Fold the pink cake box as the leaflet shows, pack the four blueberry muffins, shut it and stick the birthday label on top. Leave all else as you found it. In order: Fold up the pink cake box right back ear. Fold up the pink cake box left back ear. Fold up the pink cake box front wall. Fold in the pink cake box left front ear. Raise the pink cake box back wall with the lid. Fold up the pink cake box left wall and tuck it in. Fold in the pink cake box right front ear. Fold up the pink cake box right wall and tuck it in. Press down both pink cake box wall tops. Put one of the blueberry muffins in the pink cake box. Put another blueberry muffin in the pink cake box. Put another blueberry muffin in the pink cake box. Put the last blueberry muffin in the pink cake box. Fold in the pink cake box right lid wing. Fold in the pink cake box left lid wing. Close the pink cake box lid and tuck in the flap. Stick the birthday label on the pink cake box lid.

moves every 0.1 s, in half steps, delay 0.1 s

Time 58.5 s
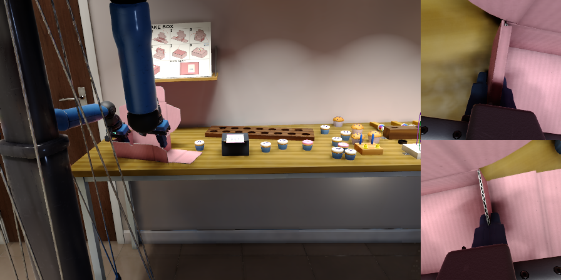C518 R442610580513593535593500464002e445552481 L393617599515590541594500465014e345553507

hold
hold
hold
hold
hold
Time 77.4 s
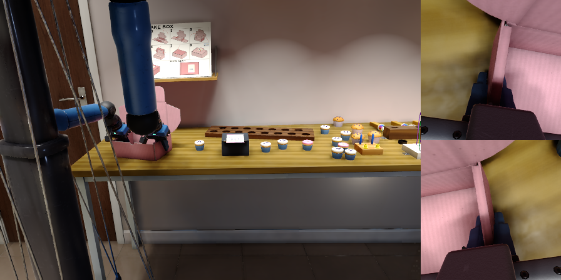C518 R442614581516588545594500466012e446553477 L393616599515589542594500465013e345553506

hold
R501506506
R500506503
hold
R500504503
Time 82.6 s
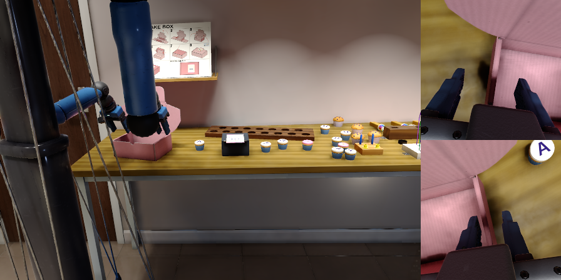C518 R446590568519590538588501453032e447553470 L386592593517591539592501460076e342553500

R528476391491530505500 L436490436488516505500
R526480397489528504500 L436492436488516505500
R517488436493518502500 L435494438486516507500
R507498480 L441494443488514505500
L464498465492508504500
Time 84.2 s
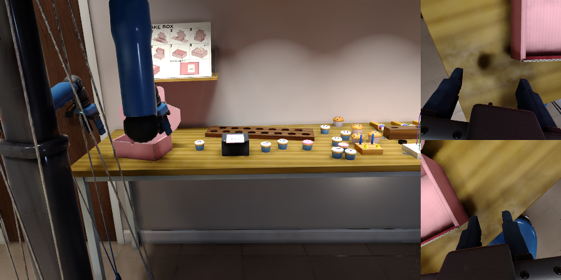C518 R450586550523593530580500440032e449552456 L369590576516595526585500447076e340550485

R472512549473484504500 L548504530486486517460
R467514561469480503500 L560504540483482520460
R469514562471480504500 L559504541483482520500
R469512560469480506500 L559502539482482519500
R469514552472480505500 L557504532483482517460
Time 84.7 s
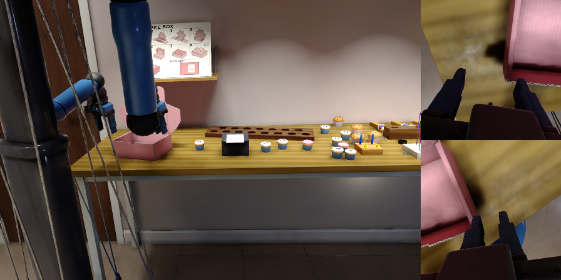C518 R442589565516599507589489456002e444552484 L384591585496599512591509460048e347553511

R474534541478484505500 L546526523487486515460
R480552530482488503500 L531546516491492511464
R489546517490494502500 L515544507496496505500
R495528506 L503528503
R498520499 L500520497
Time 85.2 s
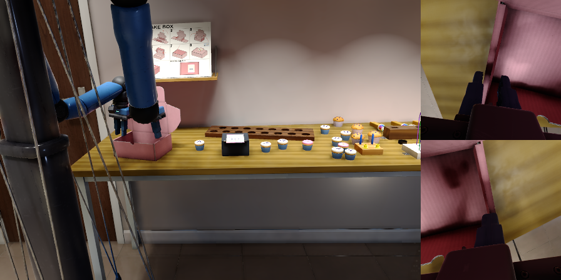C518 R437599572513599494593486466000e442549497 L391599589486599504593514467009e355552521

R501518496 L498518496
R502520494 L497522495
R501526493 L495528493
R502534491 L494536492
R502542488 L494542492
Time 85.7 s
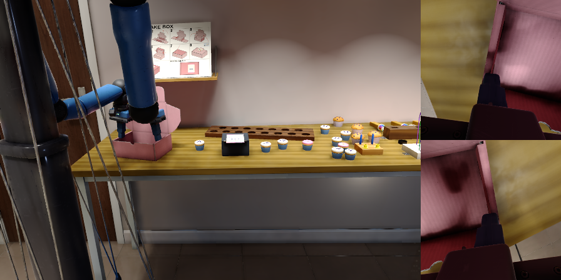C518 R437600572513599497593486466000e442549497 L391601589487599506593514467000e354551520

hold
R503542490
R503542490
hold
R503538490 L492538494
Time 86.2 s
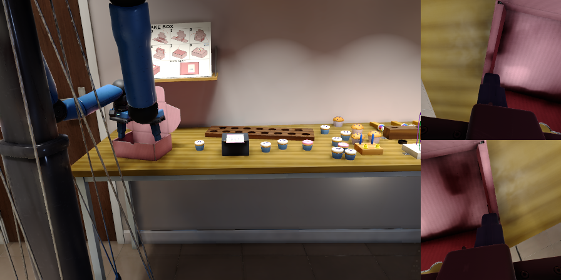C518 R437601572514599497593486466000e442549497 L392601589487599508593515467000e354552520

R502516494 L495516496
R504488498497500503524 L494488501493500496540
R518456500508502506500 L486460507496502489540
R533432498521504509500 L475440508504504480540
R537444484529510503500 L460452485511510478540
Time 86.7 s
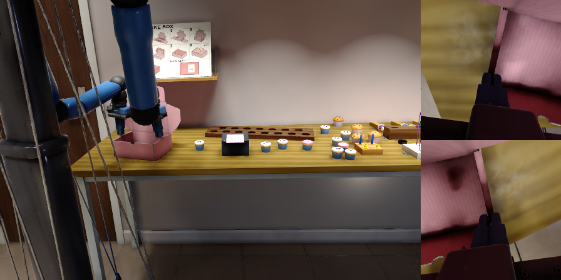C518 R442591573510599506593493463024e444550493 L388592591497600507593506465023e353552519

R536466473531514494500 L447476461515516482540
R534478471531516487500 L440492450517518486540
R533482473530516486500 L440498450519518487531
R533484473530516486500 L439500452520518485500
R536484473531516487500 L445500454519516487500
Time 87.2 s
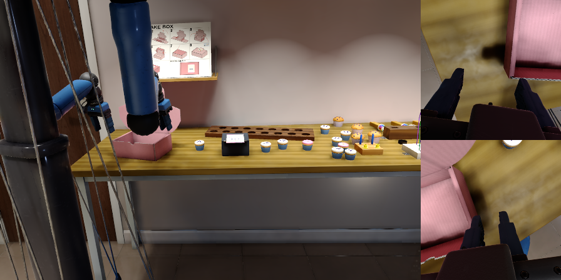C518 R450585565522593529586496450024e446553472 L373590579512597522587500451076e340552492

R536482470530516489500 L467500470511510493500
R531482472527516489500 L491500490
R520490485518510491500
R507498498
hold
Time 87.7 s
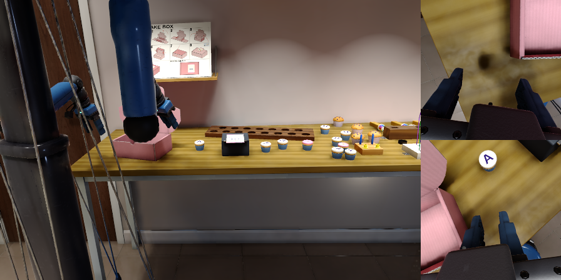C518 R457582560533584544580500440024e448552458 L369590575516595526585500447076e340550484

hold
L498500499
hold
B499497500
B499488500
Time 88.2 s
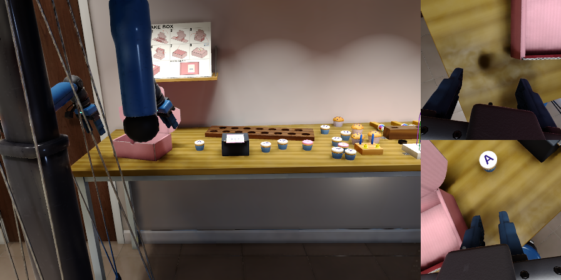C518 R457582560533584543580499440024e449552457 L369590575516595526585500447076e340550484

B500476500
B500465500
L511498496 B500457500
L511498496502500501500 B499451500
B499450500
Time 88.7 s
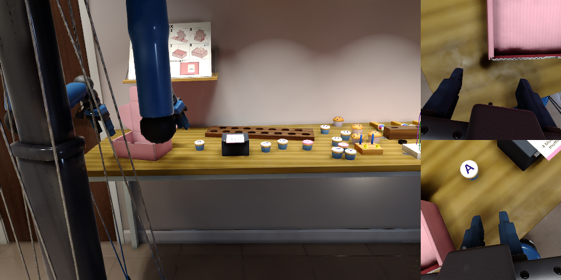C518 R475582553533584543580500440024e467552451 L387590568516595526585500447076e358550477

L498500499 B499454500
B500461500
B500470500
B500481500
B500492500
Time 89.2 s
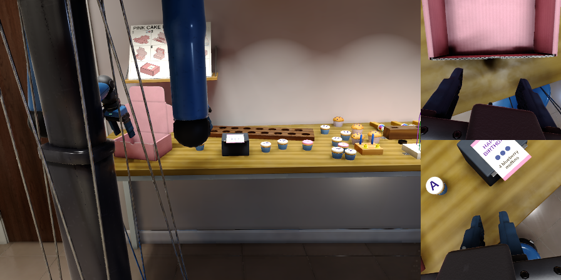C518 R495582545532584544580500440024e485552443 L407590560516595526585500447076e376550469

B502497500
B504494500
B507487500
B510480500
B514474500
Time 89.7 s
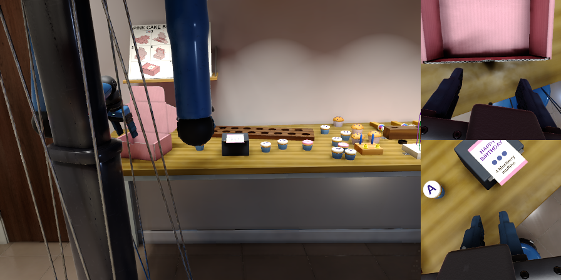C518 R498582547533584543580499440024e491552444 L410590561517595526585499447076e382550470

B516469499
B518464499
B521460500
B523457500
B525454500
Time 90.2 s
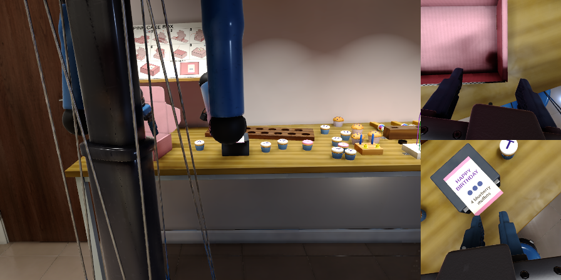C518 R522582549533584543580499440024e514552447 L434590564516595526585500447076e405550473

B527450499
B529446499
B530443500
B532441500
B533439499
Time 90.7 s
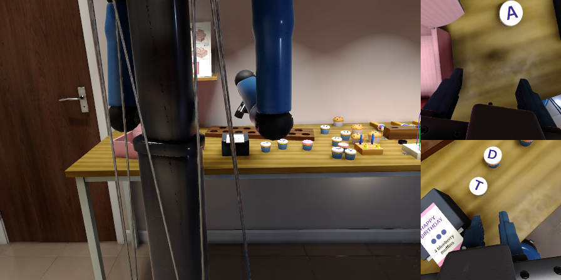C518 R560582554533584543580500440024e548552451 L472590569516595526585500447076e439550478

B533437499
B533436500
B534436500
B534437499
B534437499
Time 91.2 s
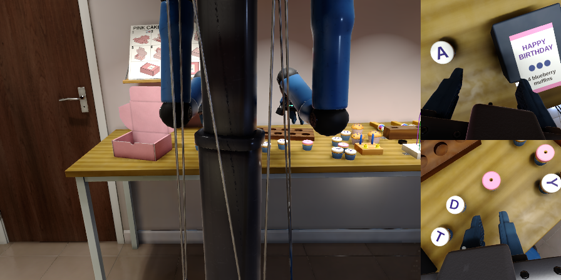C518 R600582559533584543580500440024e587552456 L512590574516595526585500447076e478550483

B533438499
B532440500
B531441500
B530443500
B529447499
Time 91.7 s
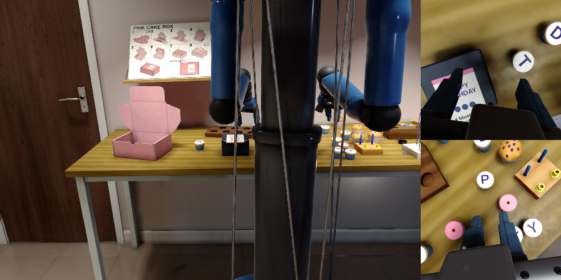C518 R633582563533584543580500440024e624552461 L545590579516595526585500447076e515550488

B527450499
B525454500
B522458500
B520463499
B517467499
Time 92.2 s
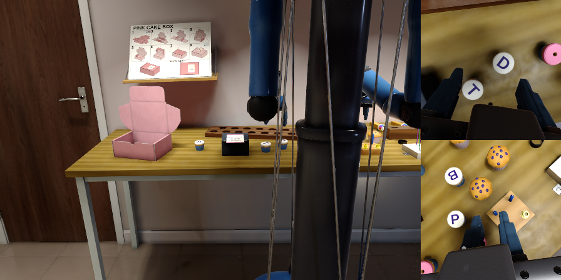C518 R663582567533584543580500440024e652552464 L576590583516595526584500446076e543550491

B515472500
B512477500
B510482500
B507487500
B504493500
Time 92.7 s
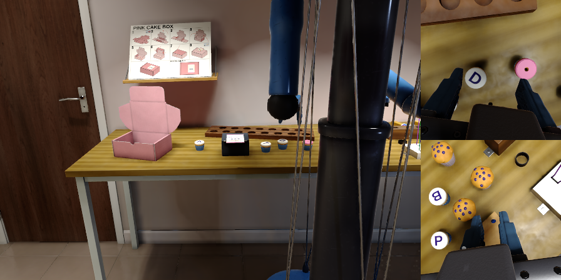C518 R675582568533584543580500440024e665552466 L587590584516595526584500446076e556550493

hold
hold
R509514523492488504540
R524530549485474508540
R535536558482470509540
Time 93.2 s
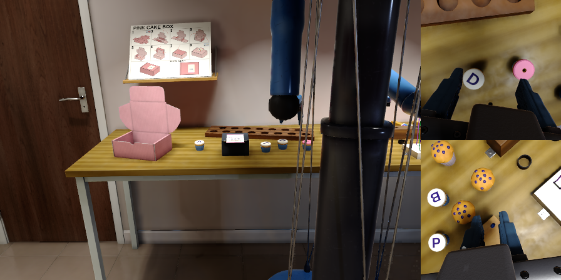C518 R677585573527587541585499447024e664553472 L586590584517595526584500446076e557550493

R537536559482468509540
R535534558482468509540
R529530550485472508540
R515516528491484505540
R504504508497494500528
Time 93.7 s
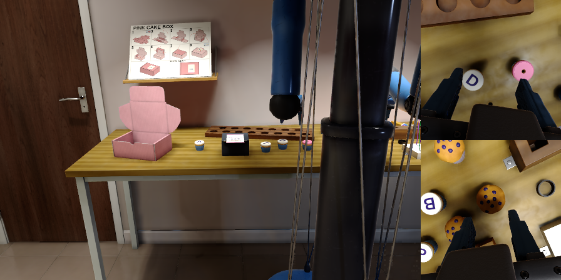C518 R686594587510594533596500471065e666552490 L587590584516595526584500446076e557550493

hold
hold
hold
hold
hold
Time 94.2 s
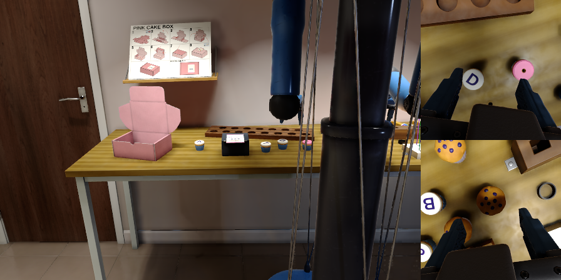C518 R685594587510594533596500471076e666552490 L587590584516595526584500446076e557550493

hold
hold
R502498501
hold
hold
hold
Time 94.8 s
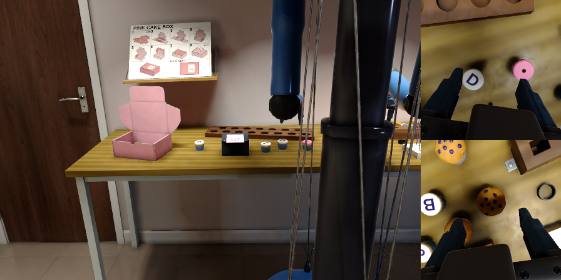C518 R686593587511594533596499471076e666552490 L587590584516595526584500446076e557550493

R503532513499500502497
R507564526499500502496
R510576529
R508574528
R506562521500500500497
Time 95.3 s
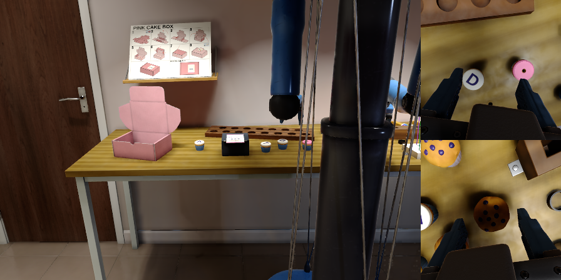C518 R688611594510594532596500471069e667551495 L587590584516595526584500446076e557550493

R504546514
R501524506503500500497
R500506500
R498500499500500500497
hold
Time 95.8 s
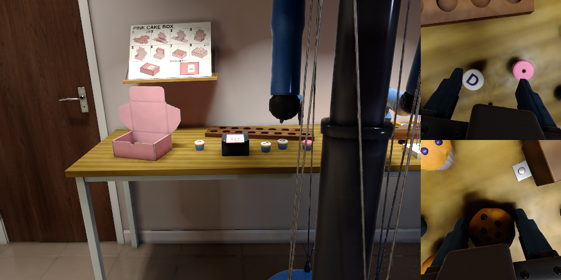C518 R688615595510594533596500471063e667551497 L587590584516595526584500446076e557550493

R500500500500500500497
hold
R500498500500500500497
R500498500
R500498500500500500497
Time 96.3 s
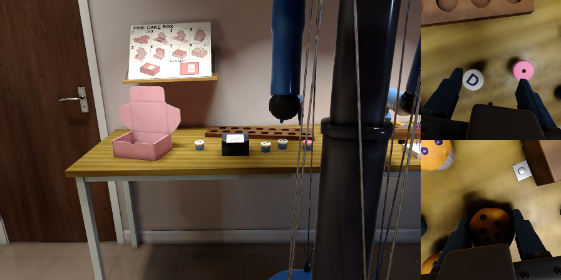C518 R688615595510594533596500471057e667551497 L587590584516595526584500446076e557550493

R500500500
hold
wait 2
R500500500500500500497
R500500500500500500496
hold
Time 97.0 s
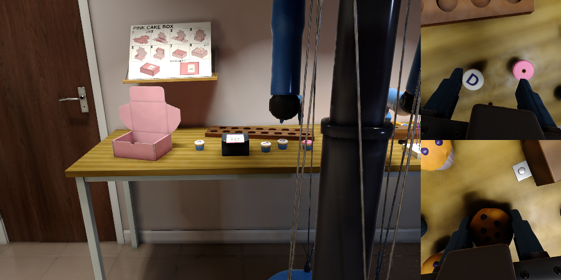C518 R688615595510594533596500471052e668551497 L587590584516595526584500446076e557550493

hold
hold
R500488500 L540502499
R500470500 L582504498501502498500
R499438494 L598504498
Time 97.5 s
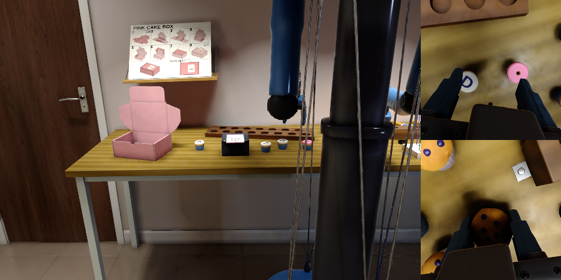C518 R688611594510594533596500471051e667551497 L598591583517595526584500446076e554550496

R496410486 L597502500501502498500
R493406465500498500500 L596504497501504498500
R491420443500494500500 L596504497
R488452417500492500500 L596502497501502498500
R486480398500490500500 L596502497501502498500
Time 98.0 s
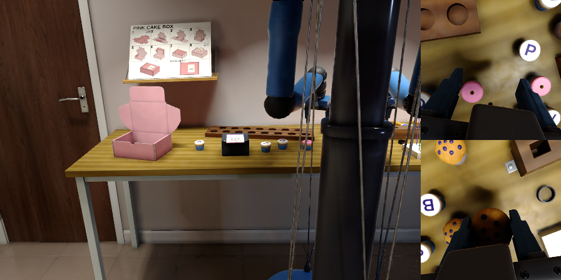C518 R685591580509594533597500475051e665553486 L625592583518595527583500444076e557553511

R486492389500488500500 L596504497501504498500
R486494389499488502500 L595504498
R486494392497488500500 L595504498500502497500
R487494400498490499500 L595504498503502497500
R490496437500494500500 L593502497503504497500
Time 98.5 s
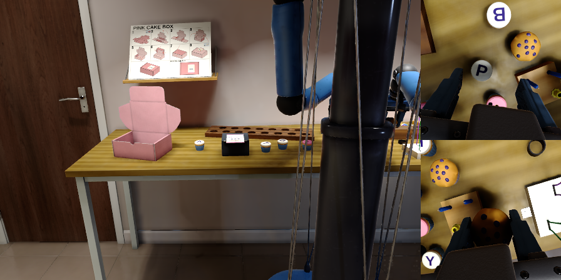C518 R681589551505594534599500485051e659551458 L651593582519594528582500442076e572552522

R497500479 L586502496
L555502499
hold
hold
hold
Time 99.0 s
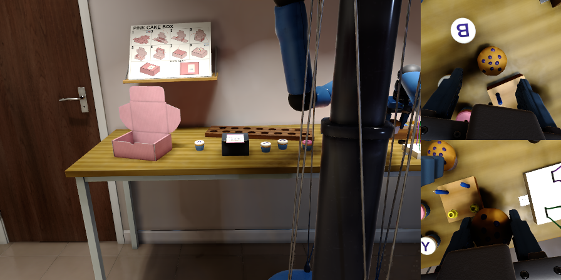C518 R681590551505594534599500486051e658550455 L661594582520594528581500441076e580551526

hold
hold
L502498501
hold
hold
